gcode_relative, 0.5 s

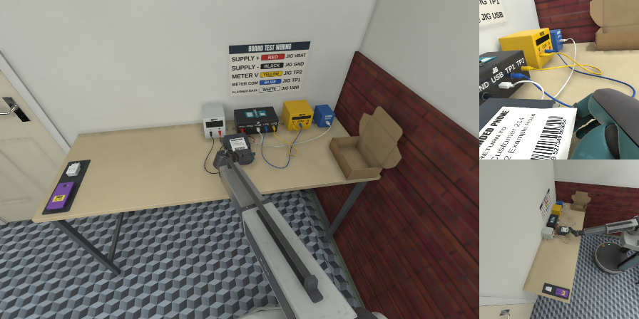R 861 161 38, 71 12 -69, 17 -98 1, 74, tips 7 4 122, 20 93 122, 4 94 123, -12 96 119, -28 95 102. Base. Head 0 46. Camera 33 172 849, 70 0 -72, 0 -100 0

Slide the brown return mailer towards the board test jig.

G91 G1 X-47.8 Y-7.1 Z3.8 A-0.1 B0.5 C-0.4 S56.2
M100 (thumb) -0.4 3.4 -0.8
M100 (index) 0.3 -3.4 1.0
M100 (middle) 0.0 -7.5 0.0
M100 (ring) 0.1 -5.8 0.0
M100 (little) 0.9 -4.7 1.6
M100 (base) 0.3 0.0 0.0
